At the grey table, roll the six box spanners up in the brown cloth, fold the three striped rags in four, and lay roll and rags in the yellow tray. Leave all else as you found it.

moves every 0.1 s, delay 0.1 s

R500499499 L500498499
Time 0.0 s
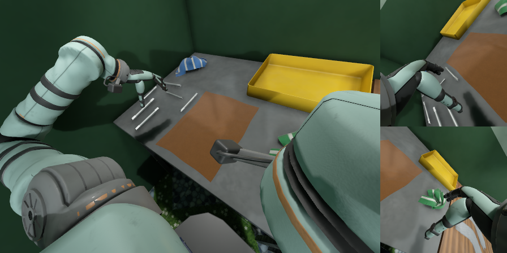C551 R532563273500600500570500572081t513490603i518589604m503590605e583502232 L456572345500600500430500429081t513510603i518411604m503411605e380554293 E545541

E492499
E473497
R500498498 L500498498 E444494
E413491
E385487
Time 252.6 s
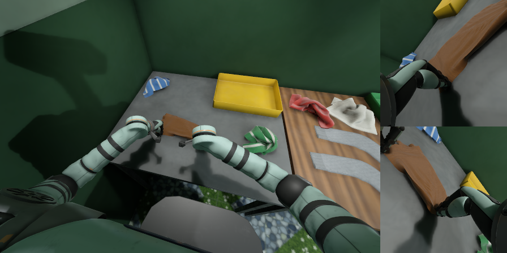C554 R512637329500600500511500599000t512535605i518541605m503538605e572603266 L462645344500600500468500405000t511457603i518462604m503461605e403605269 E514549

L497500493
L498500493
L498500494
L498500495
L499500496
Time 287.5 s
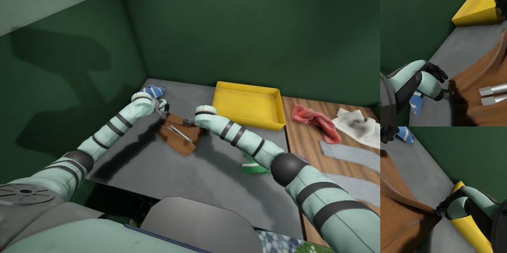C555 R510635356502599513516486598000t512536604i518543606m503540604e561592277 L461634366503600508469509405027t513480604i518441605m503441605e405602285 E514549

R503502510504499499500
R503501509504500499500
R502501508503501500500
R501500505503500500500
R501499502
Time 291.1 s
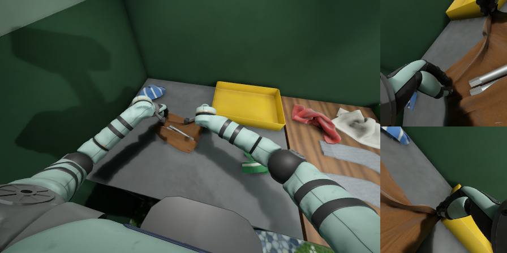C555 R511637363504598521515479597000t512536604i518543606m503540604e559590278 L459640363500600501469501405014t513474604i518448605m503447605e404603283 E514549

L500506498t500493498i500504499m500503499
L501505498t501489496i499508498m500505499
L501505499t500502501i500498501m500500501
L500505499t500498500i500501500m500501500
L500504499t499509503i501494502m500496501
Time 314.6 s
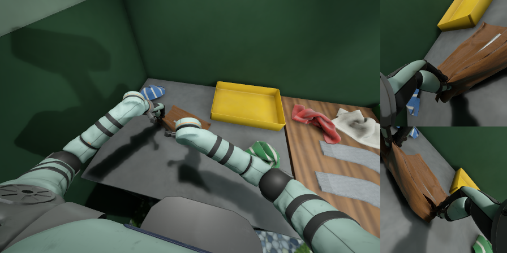C555 R498630329500600500534500594000t512533604i518543606m504532602e554601269 L458633357500600500451500413000t513467605i519458606m503461604e397598283 E514549

R503498502 L503498503
R503498502 L504498503
R504497501e503496504 L504498503
R504497501e503496504 L503498503
R503498501e501497503 L503498502
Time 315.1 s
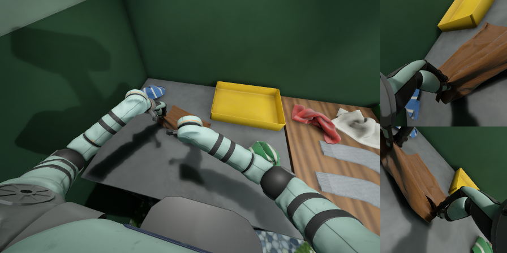C555 R500630331500600500534500594000t512533604i518543606m504532602e555600270 L459633360500600500451500413000t513467605i519458606m503461604e400598285 E514549

L502498501
R501498500 L501498500
R501498499
hold
hold
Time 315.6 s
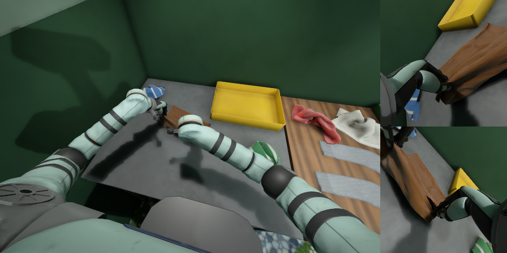C555 R500630331500600500534500594000t512533604i518543606m504532602e556600271 L460633361500600500451500413000t513467605i519458606m503461604e400598285 E514549

R501498499 L501497499501500500500
R502497500 L502496500
R502496500502499499500 L502496500501500499500
R502495501503499499500 L502495501502500499500
R503494501503499499500 L503494502502500499500
R503494501503499499500 L503494502502500499500
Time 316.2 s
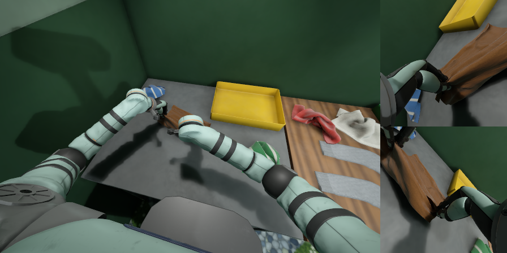C555 R501629332501600502534497594000t512533604i518543606m504532602e556599271 L460632361501600502451502413000t513467605i519458606m503461604e400598285 E514549

R503494502503499499500 L503494502503500499500
R503494502503499499500 L503493501503500499500
R503494501503499500500 L503494501502500499500
R503494501503499499500 L503494502502500499500
R503493502503498499500 L503494502502500499500
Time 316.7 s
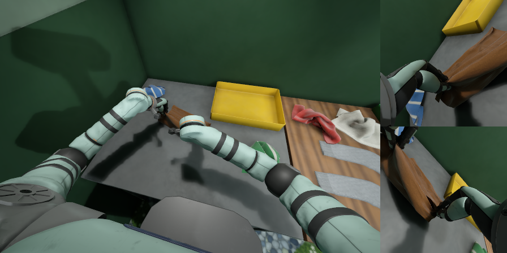C555 R502627334502600508532492594000t512533604i518543606m504532602e558599272 L462629363503600506451507413000t513467605i519458606m503461604e401598286 E514549

R503493502503498499500 L503494502503500498500
R503494501503499499500 L503494502
R503494501503499499500 L503494501502500499500
R503495502503499499500 L503494501502500499500
R503495501502499500500 L502494501502500499500
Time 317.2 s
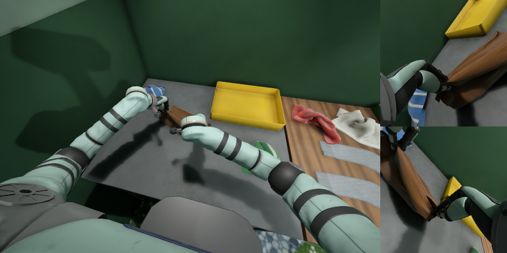C555 R503624336504599514529486595000t512533604i518543606m504532602e560597273 L463627365506599510451511413000t513467605i519458606m503461604e401599286 E514549

R502496500502499500500 L502495501
R502497500 L501497500501500500500
L501498499
hold
hold
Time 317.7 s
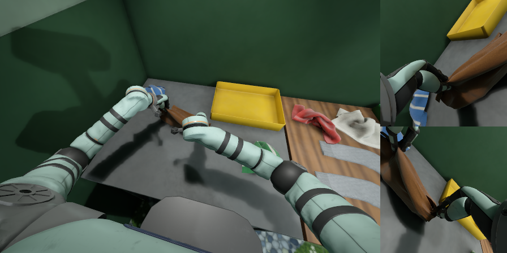C555 R504623337505599517528483595000t512533604i518543606m504532602e562597273 L463626366506599512452514414000t513467605i519458606m503461604e401599286 E514549

R499498497 L499498497
R498498495 L498499496
R496499492 L496499493
R494500489e496502499 L495499490
R492500487 L493499489
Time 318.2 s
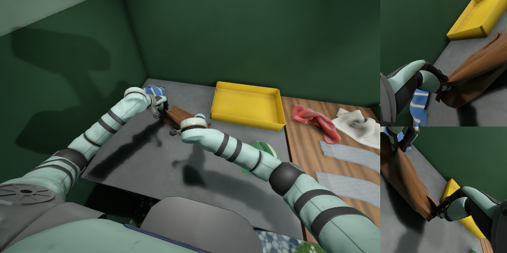C555 R502624334505599516528483595000t512533604i518543606m504532602e561598272 L462626364506599512452514414000t513467605i519458606m503461604e400599285 E514549

R491499486 L492500488
R492500486 L493501487
R492500486 L493500488
R491500486 L492500488
R492501486 L492501488
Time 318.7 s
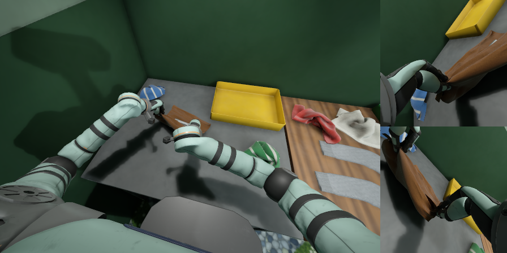C555 R497624328505598517528483595000t512534604i518543606m504532602e557601269 L458627358506599512452514414000t513467605i519458606m503461604e395599279 E514549

R492502487500499500500 L493502488500499500500
R492504487501498500500e497502498 L494502488500498500500
R493506487501498500500e500501499 L493504489500498500500
R493506488501497500500e500502498 L494506490500498500500
R493507488501497500500 L494506490500498500500
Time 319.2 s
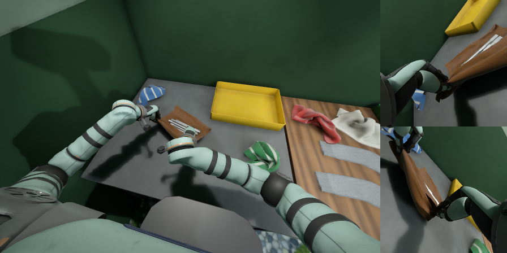C555 R492628320504598518524481595000t512534604i518543606m504532602e555604266 L453630351506599512454514412000t513467605i519458606m503461604e391600271 E514549

R493507488501497500500 L494506489500497500500
R493507489501497500500 L494506489500497500500
R494508488500496500500 L494506490500498500500
R494508489500496500500 L494506490500498501500
R494508490501497500500 L495506491500498501500
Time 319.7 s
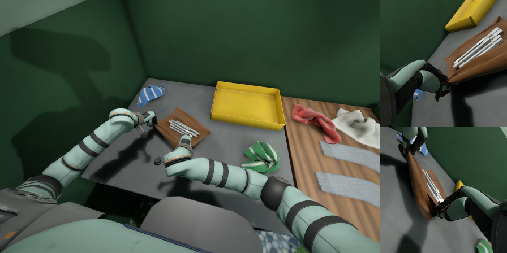C555 R489633315504598520519480596000t512534604i518543606m504532602e554606265 L450634347506599513458514410000t513467605i519458606m503461604e389601266 E514549

R495508491500498500500 L496506492500498500500
R496507491500497500500 L496506493500498500500
R496507492500497500500e501498502 L496506494
R496508492500497500500e501498502 L497506494500499500500
R496507493e500499500 L497506494500498500500
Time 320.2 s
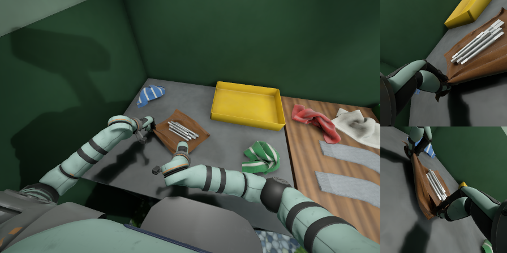C555 R485638311503598520513479597000t512534604i518543606m504532602e554606264 L447638343505599513461514409000t513467605i519458606m503461604e388603261 E514549

R497506494500498501500 L497505495e503505491
R498504495 L498503495e502504494
R499502496500499500500 L500501497
hold
L500499499
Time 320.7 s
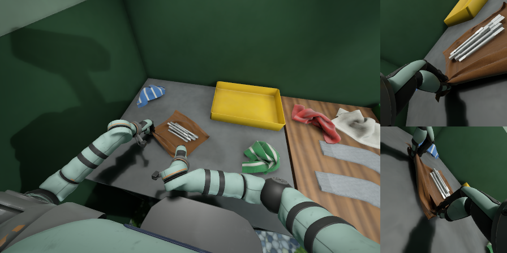C555 R484641309502598521511479597000t512534604i518543606m504532602e554606264 L446641342505599513462514408000t513467605i519458606m503461604e389604257 E514549

hold
hold
B499500500
B491500500
B476500500
B465500501
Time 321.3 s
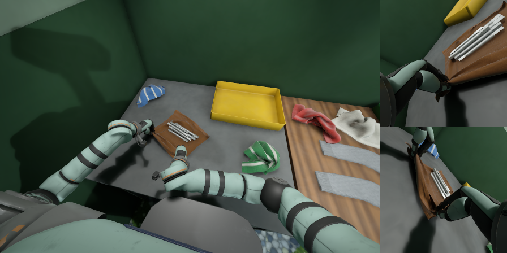C555 R484641308502598520511480597000t512534604i518543606m504532602e554606262 L445642341505599512462513408000t513467605i519458606m503461604e389604255 E514549

L499494492 B464500501
B473500500
hold
hold
hold
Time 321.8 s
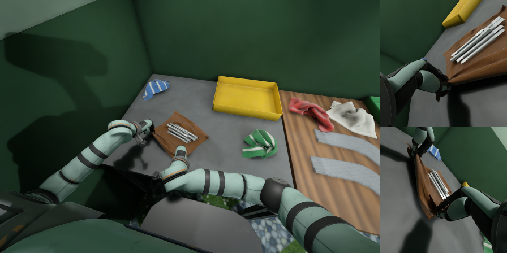C553 R491639312503598522511478597000t512534604i518543606m504532602e562605269 L453639344505599514462515409000t513467605i519458606m503461604e397603262 E514549

hold
hold
hold
hold
hold
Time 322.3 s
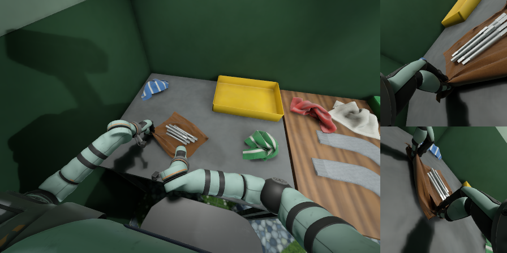C555 R487641310502598521512479597000t512534604i518543606m504532602e557607264 L449641343505599513461514409000t513467605i519458606m503461604e392605259 E514549

hold
hold
hold
R501498497 L500498496
R501498497 L500498495
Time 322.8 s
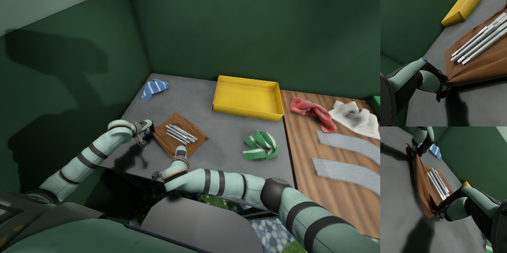C554 R486641312502598520511479597000t512534604i518543606m504532602e557606267 L448641345505599513462514408000t513467605i519458606m503461604e391604260 E514549

R502499497500499500500 L501499494500499500500
R504500497 L501500492
R504500496500499500500 L501499490500499500500
R504500495500498500500 L500499489500498500500
R505500495 L500500488500498500500
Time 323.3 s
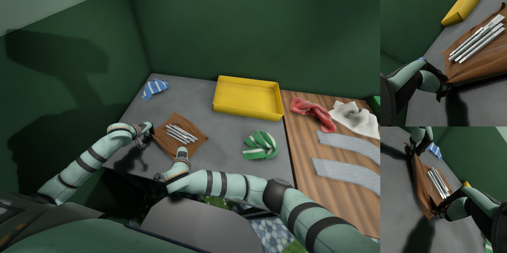C554 R487641311502598520510480597000t512534604i518543606m504532602e558607267 L448641342505599513463514408000t513467605i519458606m503461604e391605257 E514549

R505500495500499500500 L501500488
R504500495500498500500 L500500488500499500500
R504500495 L500500489500498500500
R505500495500499500500 L500500489500498500500
R505500495500499500500 L501499489
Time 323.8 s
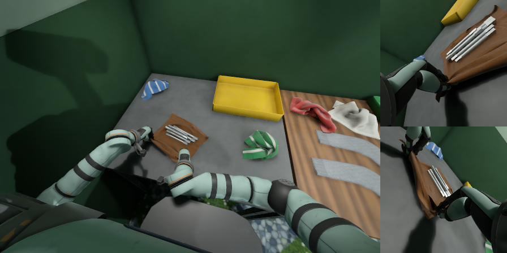C554 R489642309501598520507480598000t512534604i518543606m504532602e562607266 L448642336505599513466514407000t513467605i519458606m503461604e391606251 E514549

R504500496500498500500 L501500489500499500500
R503500496 L500500490500498500500
R503499497 L500499493
R502499498 L501499495
L501499497
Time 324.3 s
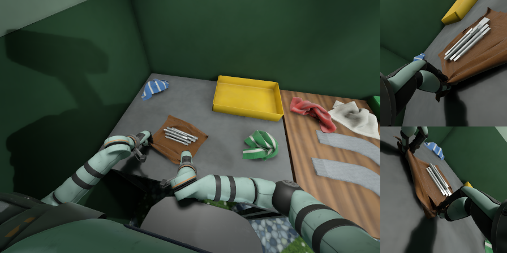C554 R491643307501598520504480598000t512534604i518543606m504532602e564607266 L448643331505599513469514406000t513467605i519458606m503461604e392607246 E514549

hold
hold
hold
R501499498
R501500499 L500500499
R501501499 L500501499
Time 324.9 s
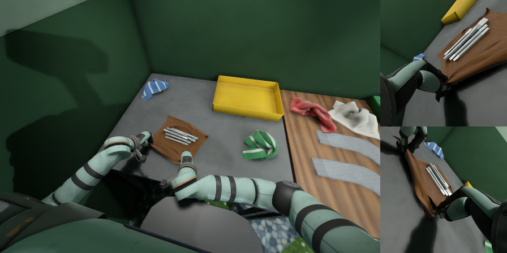C554 R491643307501598520505480598000t512534604i518543606m504532602e564607265 L448643330505599513469514406000t513467605i519458606m503461604e392607246 E514549

R500502499 L501501499
L501501499
R501500499
hold
L500499499
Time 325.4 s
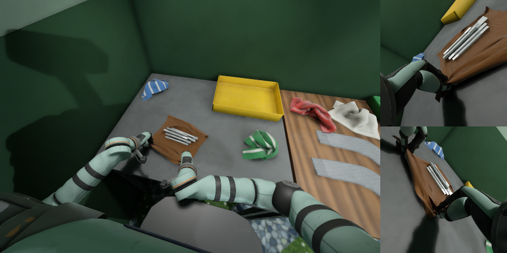C554 R491644308501598520505480598000t512534604i518543606m504532602e564607265 L448644331505599513469514406000t513467605i519458606m503461604e392607246 E514549

hold
R500499498
Lt505463479
Rt504528485i497480489m500499498 Lt504469484i497519490m501505497
R501499499t502510495i499498498m499510502 Lt501487494i498504497m500495500
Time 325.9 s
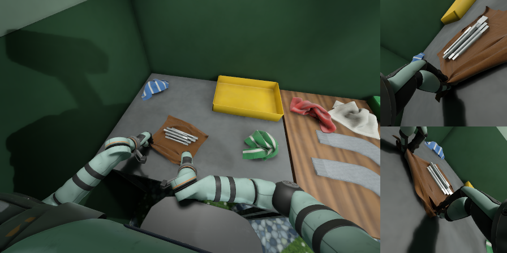C554 R491644307501598520505480598000t512534604i518543606m504532602e564607265 L448644331505599513469514406000t513467605i519457606m503461604e392607246 E514549

Rt501493500i499510500m499518504 Lt500507499i499488500m501485501
Rt501487501i499515500m499519503 Lt500512500i500488500
Rt500484502i499512499 Lt501515500i500486499m502485501
Rt500490501i500506499m500510500 Lt500509500i500493500m501493501
Rt500497500 Lt500503500m500497500
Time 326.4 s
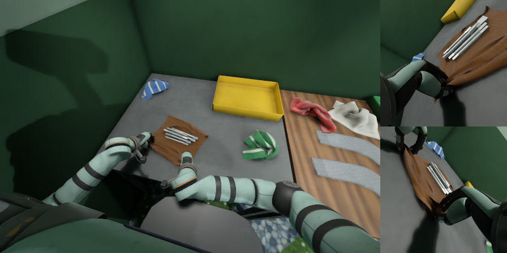C554 R491644307501598520504480598019t513523605i517557605m503552605e564607265 L447644331505599513469514406021t513477605i518444605m504444605e392607246 E514549

Ri500499500m500503500 Li500501500
Lt500499500i500501500
hold
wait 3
R500497499 L501497499
R500494499e501497504 L501494499
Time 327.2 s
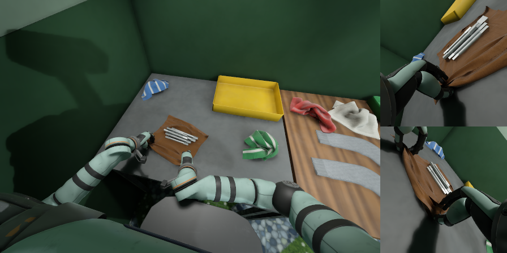C554 R491644307501598520504480598022t513522604i518557605m503556605e564607265 L448644331505599513469514406022t513478604i518443605m503443605e392607246 E514549

R501491499 L501491499
R502489500 L501489499
R502487501499500500500 L502487500498500501500
R502487502496499500500 L504486501496500502500
R503489504494500500500 L505488502494500502500
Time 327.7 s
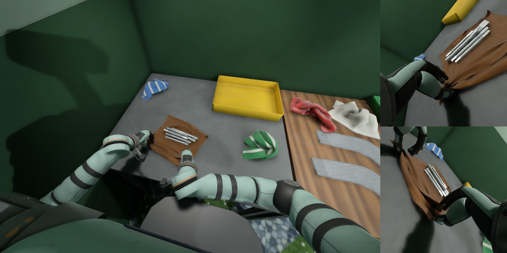C554 R492640308501598520504480598022t513522604i518557605m503556605e565607266 L448640331504599511469512406022t513478604i518443605m503443605e391606248 E514549

R504490506493500501500 L506490503493500502500
R503493504493500501500 L505493503494500502500
R502495502495500500500 L504495501496500502500
R501496501 L502496499498500501500
hold
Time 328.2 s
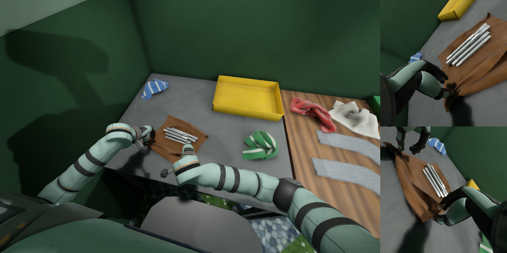C554 R493636310500600507504493600022t513522604i518557605m503556605e564606267 L450636332500600501469501405022t513478604i518443605m503443605e392606257 E514549

R501499499500500500500
hold
hold
R501498499
hold
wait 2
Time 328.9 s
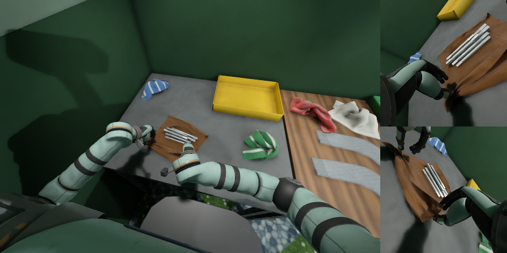C554 R493636310500600507504493600022t513522604i518557605m503556605e564606267 L450636332500600500469500405022t513478604i518443605m503443605e392606257 E514549

hold
hold
hold
hold
hold
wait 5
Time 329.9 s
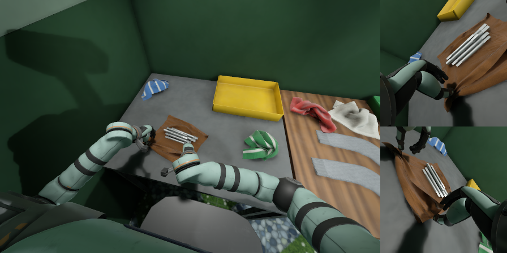C554 R493636310500600507504493600022t513522604i518557605m503556605e564606267 L450636332500600500469500405022t513478604i518443605m503443605e392606257 E514549

hold
hold
hold
hold
hold
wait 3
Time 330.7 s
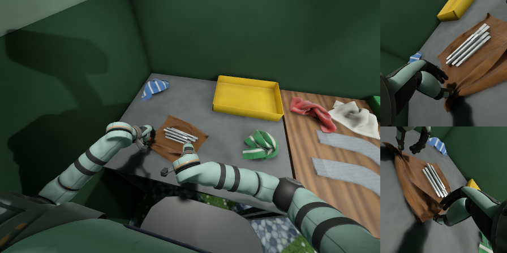C554 R493636310500600507504493600022t513522604i518557605m503556605e564606267 L450636332500600500469500405022t513478604i518443605m503443605e392606257 E514549

hold
hold
hold
hold
hold
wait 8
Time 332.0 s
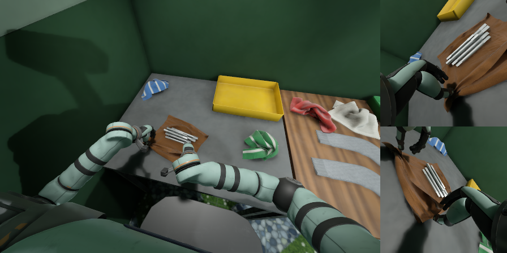C554 R493636310500600507504493600022t513522604i518557605m503556605e564606267 L450636332500600500469500405022t513478604i518443605m503443605e392606257 E514549

hold
hold
hold
hold
hold
hold
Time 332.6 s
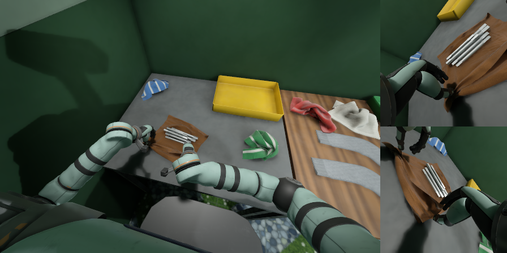C554 R493636310500600507504493600022t513522604i518557605m503556605e564606267 L450636332500600500469500405022t513478604i518443605m503443605e392606257 E514549

R500500499
R500501499
R500502500
R499504500
R499504500
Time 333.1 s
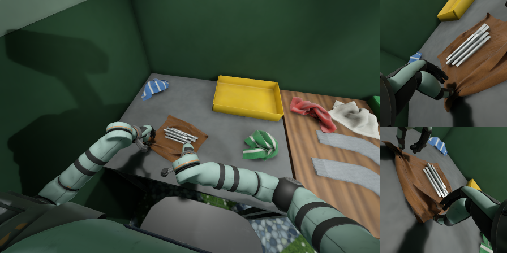C554 R493637310500600507504493600022t513522604i518557605m503556605e564606267 L450636332500600500469500405022t513478604i518443605m503443605e392606257 E514549

R499504500
R499503499e500497503
R500501499
hold
hold
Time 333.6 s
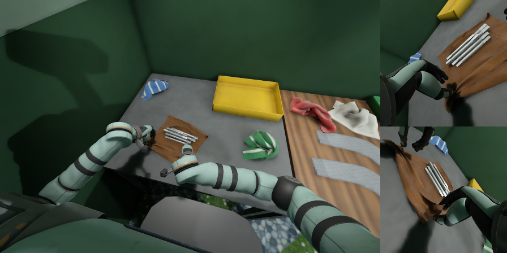C554 R492639311500600507504493600022t513522604i518557605m503556605e564605268 L450636332500600500469500405022t513478604i518443605m503443605e392606257 E514549

hold
R500499500t500504500i500497500m500497500
R500499502t500505500i500496500m500495500
R501498502t500505500i500496500
R501498502t500504500i500496500m500495500
R501498502t500504500i500496500m500495500
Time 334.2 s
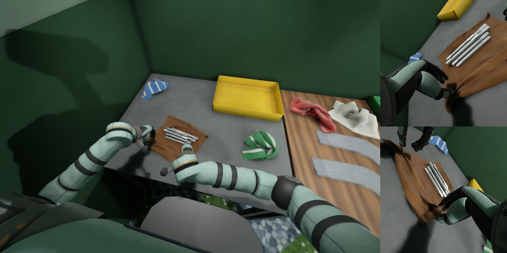C554 R492639312500600507504493600014t513526604i517553605m503553605e564605269 L450636332500600500469500405022t513478604i518443605m503443605e392606257 E514549

R501498502t499504500i500495500m500495500
R501499502t499504500i500495500m500495500
R500499502t500504500i500495500m500495500
Rt500505500i500495500m500495500
Rt500505500i500495500m500495500
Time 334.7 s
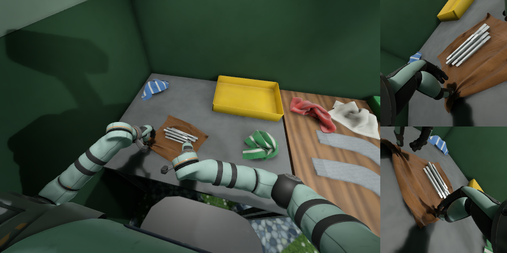C554 R492639313500600507504493600002t513531605i518547605m503545605e564604269 L450636332500600500469500405022t513478604i518443605m503443605e392606257 E514549

Rt500505500i500495499m500495500
Rt500506500i500494499m500495500
Rt500507499i500494498
Rt502515494i499490496m501495497
Rt504530486i497481490m501490494
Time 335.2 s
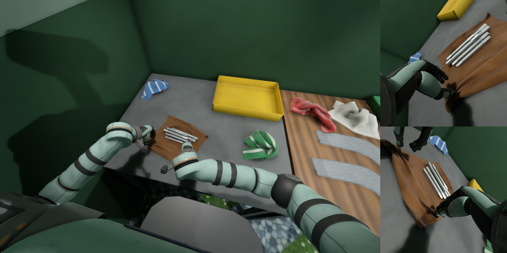C554 R492639313500600507504493600000t512534606i518543606m503539606e564604270 L450636332500600500469500405022t513478604i518443605m503443605e392606257 E514549

R501498499t506539478i496476486m502487492
R501496498
R500494496501500500500m501489493
R500493495
R500491495502500500500
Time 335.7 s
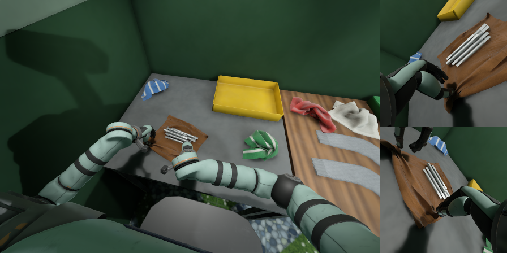C554 R492638313500600508504492600000t511539605i518540605m503537605e564604269 L450636332500600500469500405022t513478604i518443605m503443605e392606257 E514549

R499489494
R499489494502500500500
R499489494502500500500
R500490493502500500500e498501499
R499489493502500500500e498501500
